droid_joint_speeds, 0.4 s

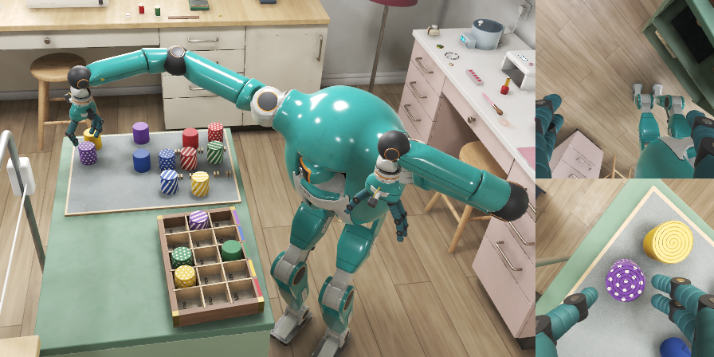R joints 82 109 -70 58 -75 83 -24, 393 -740 109, -3 -13 -99, -100 7 2, 56, tips 0 -37 146, 12 36 147, -12 36 146. L joints 116 94 -47 130 -53 107 -18, 330 251 248, -1 -1 -100, 0 -100 1, 126, tips 0 75 145, 12 -74 147, -12 -74 147. Torso joints 379. Base. Camera 1407 573 1242, -67 -40 -63, -55 83 6

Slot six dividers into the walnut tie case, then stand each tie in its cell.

[-0.03, 0.00, -0.02, 0.00, 0.03, -0.04, 0.00, 0.54, 0.000, -0.006, 0.000, 0.000, 0.007, 0.000, 0.000, 0.007, 0.000, 0.00, 0.00, 0.00, 0.00, 0.00, 0.00, 0.00, 0.00, 0.000, 0.000, 0.000, 0.000, 0.000, 0.000, 0.000, 0.000, 0.000, 0.000, 0.000, 0.000, 0.000]
